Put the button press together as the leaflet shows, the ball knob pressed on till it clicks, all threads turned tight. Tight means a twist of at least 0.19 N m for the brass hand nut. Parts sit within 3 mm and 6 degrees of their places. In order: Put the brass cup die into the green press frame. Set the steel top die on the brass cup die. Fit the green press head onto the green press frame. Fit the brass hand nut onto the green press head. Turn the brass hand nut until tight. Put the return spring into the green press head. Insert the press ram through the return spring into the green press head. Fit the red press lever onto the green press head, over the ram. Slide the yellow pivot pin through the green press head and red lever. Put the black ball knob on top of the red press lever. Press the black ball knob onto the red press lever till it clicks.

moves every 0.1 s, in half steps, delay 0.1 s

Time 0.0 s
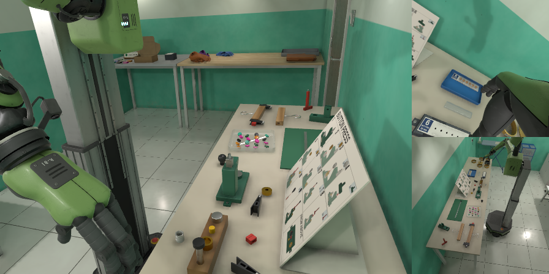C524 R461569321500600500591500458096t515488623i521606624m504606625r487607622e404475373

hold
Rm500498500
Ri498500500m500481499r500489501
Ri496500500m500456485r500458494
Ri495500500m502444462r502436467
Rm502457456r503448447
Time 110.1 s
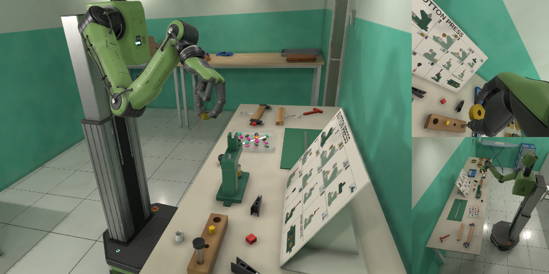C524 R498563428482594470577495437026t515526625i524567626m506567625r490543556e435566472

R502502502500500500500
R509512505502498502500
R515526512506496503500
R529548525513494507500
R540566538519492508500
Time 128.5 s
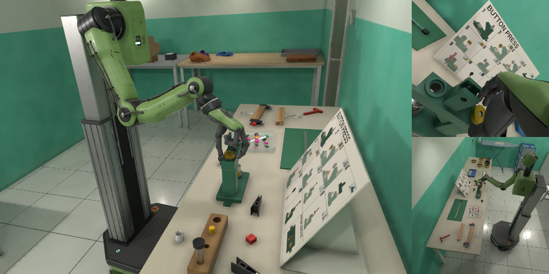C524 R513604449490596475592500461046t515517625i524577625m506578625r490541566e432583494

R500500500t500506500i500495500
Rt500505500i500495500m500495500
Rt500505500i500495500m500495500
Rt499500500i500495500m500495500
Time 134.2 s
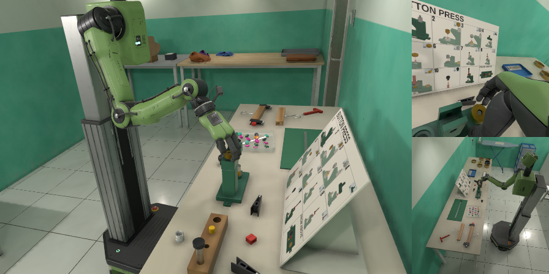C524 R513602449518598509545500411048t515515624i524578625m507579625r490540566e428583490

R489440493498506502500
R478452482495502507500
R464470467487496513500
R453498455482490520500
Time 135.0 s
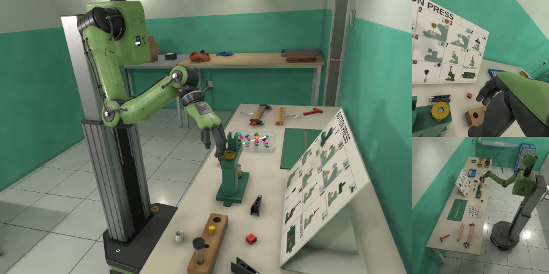C524 R498596435499600492553493416048t515515624i524578625m507579625r490540566e419579480

R444522447479482526500
R445516449481482526500
R445512451481482526500
R447506451481482526500
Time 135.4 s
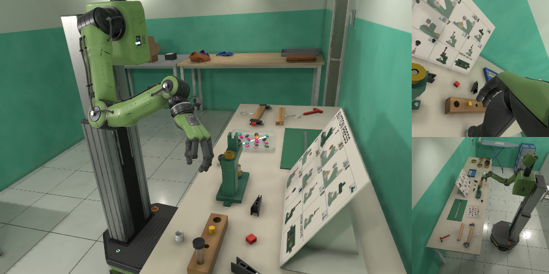C524 R485600423483596477565493424048t515515624i524578625m507579625r490540566e410577475

R449502455483484526500
R460500466488488519500
R476500478491492513500
R489500489
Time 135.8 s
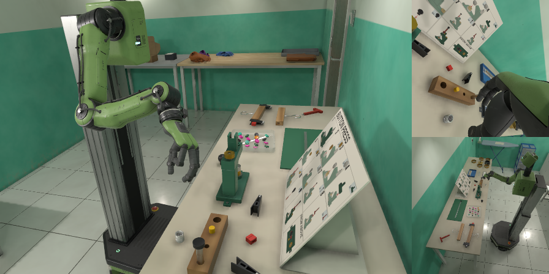C524 R476600415471589464573496432048t515515624i524578625m507579625r490540566e404575472

hold
R500498500
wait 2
Rt500497501i499504501m499495498
Rt500489502i497513502m498482488
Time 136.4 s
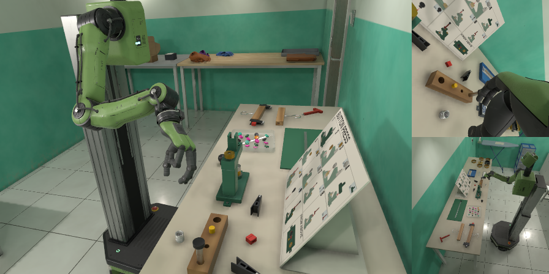C524 R475600414470588463574497433048t515515624i523578625m507579625r490540566e403574471

Rt500480501i494522500m499469471
Rt500477498i494522497m500471457
Rt500483497i494514496m502485464
Ri497506498m501495478
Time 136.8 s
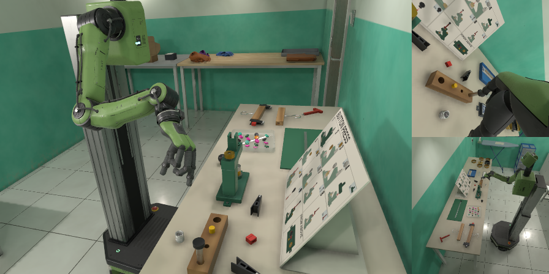C524 R475600414470588463574497433065t515494625i517601625m506546589r490540566e403574471

hold
Rm500499496
hold
Rm500500499 B502500496
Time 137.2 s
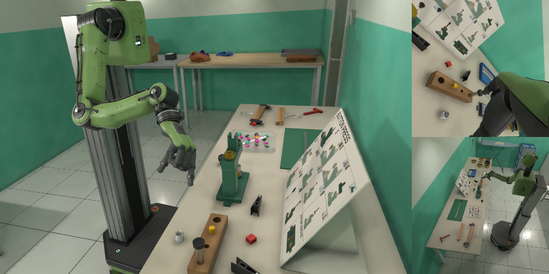C524 R475600414470588463574497433071t515488623i515604624m506544575r490540566e403574471

B505500490
B509500481
B513500473
R500502500 B517499464
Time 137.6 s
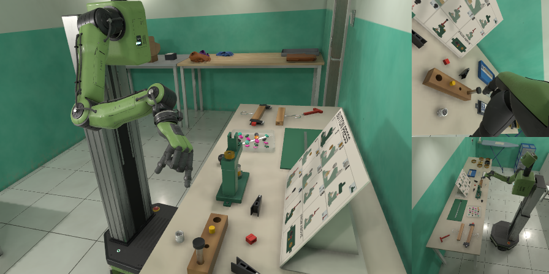C524 R471600410469588464572497430072t515488623i515605624m506544574r490540566e402574470

R498500500 B520499456
B523499450
B527499445
R500502498 B530498438
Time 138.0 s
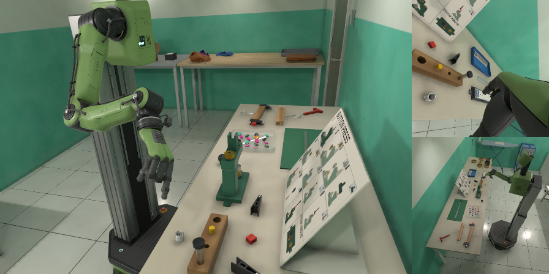C524 R457600399464588468562497422072t515488623i515605624m506544574r490540566e395574467

R500502498 B532498432
B534498428
R498498500500500500500 B536497424
B538497419
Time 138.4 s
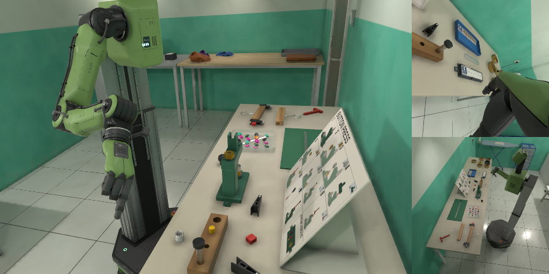C524 R433600385458588476545497411072t515488623i515605624m506544574r490540566e386574464

B540497417
B540497417
B541496413
R498500500 B541496413
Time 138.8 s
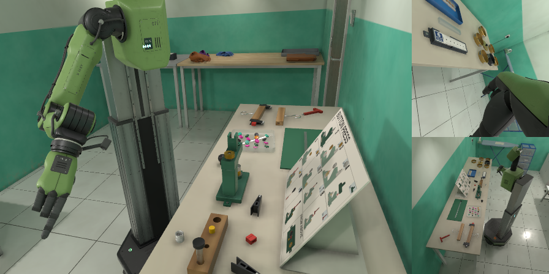C524 R401600375454588487522497402072t515488623i515605624m506544574r490540566e374574464

B541496416
B540497418
B539497419
B538497421
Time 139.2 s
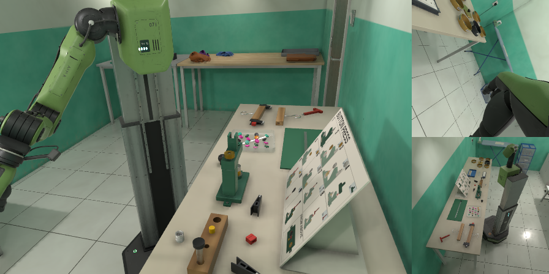C524 R367600373452588499497497400072t515488623i515605624m506544574r490540566e363574465

B536497424
B533497429
B531497435
B529498442
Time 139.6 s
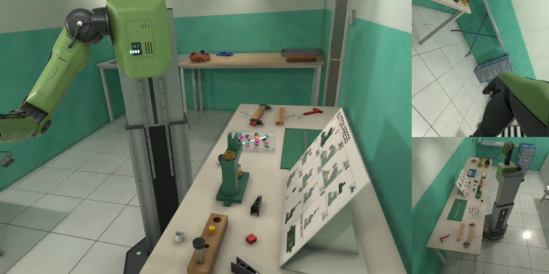C524 R337600379453588509475497403072t515488623i515605624m506544574r490540566e354574470

B526498449
B522498454
R502498500 B518498460
B515498468
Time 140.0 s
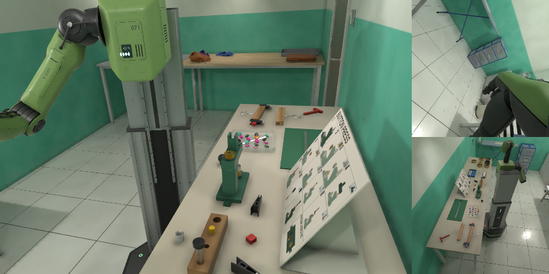C524 R318600386455588516461497408072t515488623i515605624m506544574r490540566e349574473

B512499475
B508499483
R502500498 B503499491
B499499498
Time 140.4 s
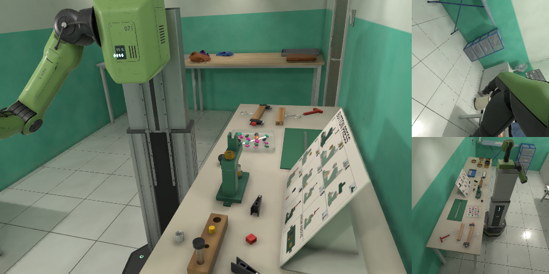C524 R311600389456588519455497411072t515488623i515605624m506544574r490540566e347574474

B496499506
B492499514
B488499522
B484499529
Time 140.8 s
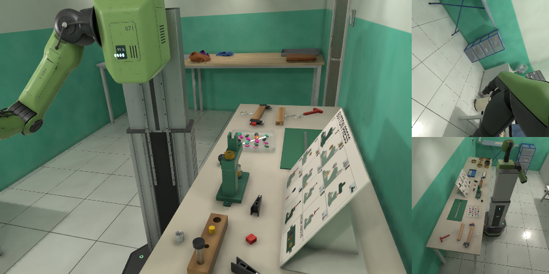C524 R315600387455588517459497409072t515488623i515605624m506544574r490540566e349574472

R502498500 B481498536
R502498500500498500500 B478498543
B475498549
B473498553
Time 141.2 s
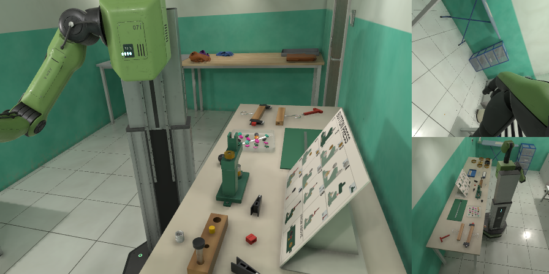C524 R332600379453588511471497404072t515488623i515605624m506544574r490540566e355575468

B470498559
B467498564
R502498502 B465497569
B464497574
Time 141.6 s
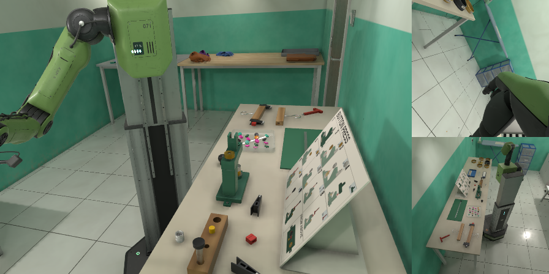C524 R358600373452588502490497401072t515488623i515605624m506544574r490540566e363575464

R502500500 B463497576
B462497577
B461497580
B461497581
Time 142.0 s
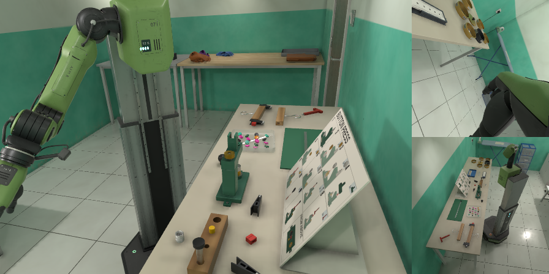C524 R391600372453588490515497401072t515488623i515605624m506544574r490540566e375575462

B460497581
B461497580
B462497579
B463497577
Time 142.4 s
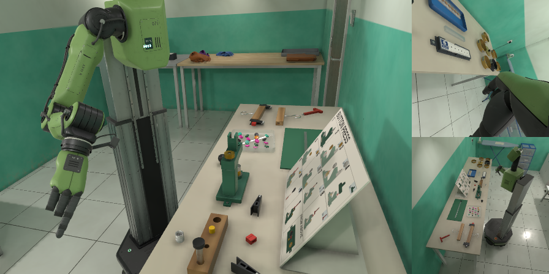C524 R421600378456588480536497407072t515488623i515605624m506544574r490540566e383575462

B465497573
B467498569
B469498564
B471498560
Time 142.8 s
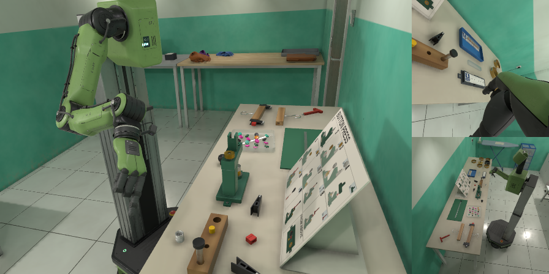C524 R452600393462588470558497419072t515488623i515605624m506544574r490540566e396575466

B474498555
R500500500 B476499547
B479499540
B483499534
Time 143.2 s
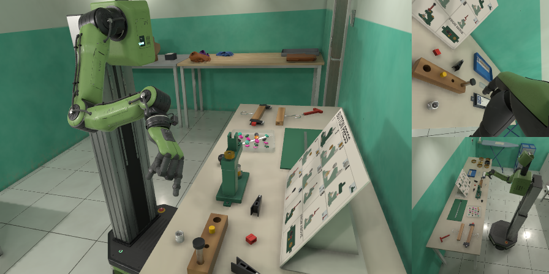C524 R470600407468588464571497429072t515488623i515605624m506544574r490540566e402575469

B487499528
R502502498 B490499521
B494499514
R498500498500502500500 B498500507
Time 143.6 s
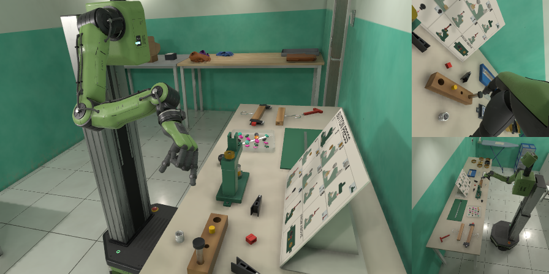C524 R477600414471588462576497435072t515488623i515605624m506544574r490540566e405575471

hold
hold
hold
hold
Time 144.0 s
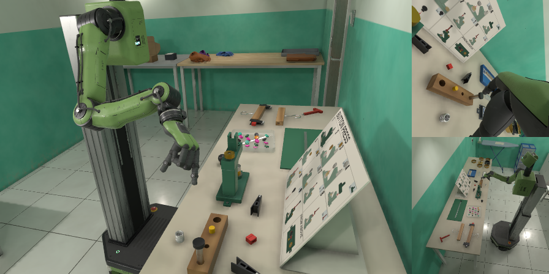C524 R477600414471588462575497434072t515488623i515605624m506544574r490540566e405574471

hold
hold
hold
R502514496498496502500t501503501i500497501
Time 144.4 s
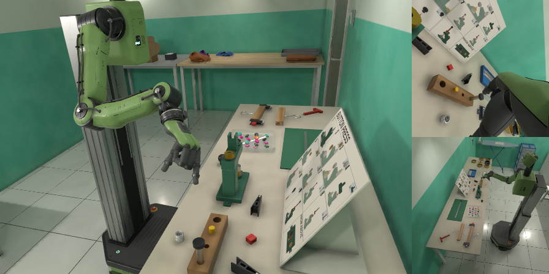C524 R478600415471588462576497435072t515488623i515605624m506544574r490540566e405574471

R503532490498490502500t501512501i500488501
R502560482497482506500t500511501
R502580476495474509500t500514500i500488500
R498594476493472509500t500512500i500489500
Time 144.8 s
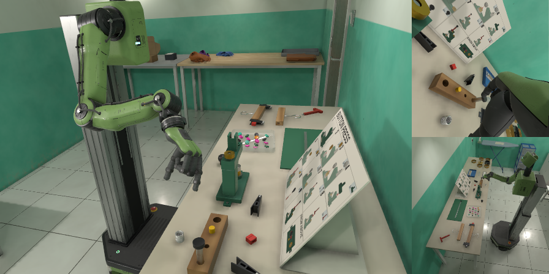C524 R478609412472586458582498442055t515498624i515593625m506544574r490540566e404576473

R494592481493472507500t500513500i500487500
R493570487492478505500t500514500i500488500
R491546495494486503500t500502500i500498500
R496522498498492500500t500510499i500491499m500500499r500500499
